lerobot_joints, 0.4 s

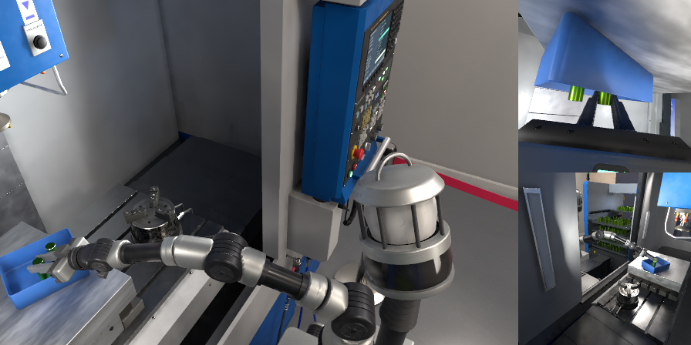R joints -21 58 -5 50 -6 6 12, 897 276 76, 89 24 -40, -26 97 0, 29. Torso joints 304. Camera -105 697 1121, 38 -67 -64, -87 -49 -1
{"j1.pos": -20.7, "j2.pos": 58.5, "j3.pos": -5.5, "j4.pos": 49.5, "j5.pos": -6.4, "j6.pos": 5.9, "j7.pos": 11.6, "grip.pos": 23, "t1.pos": 303.8}

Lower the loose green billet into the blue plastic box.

{"j1.pos": -20.3, "j2.pos": 58.7, "j3.pos": -4.9, "j4.pos": 49.4, "j5.pos": -6.3, "j6.pos": 6.2, "j7.pos": 11.4, "grip.pos": 34, "t1.pos": 303.7}
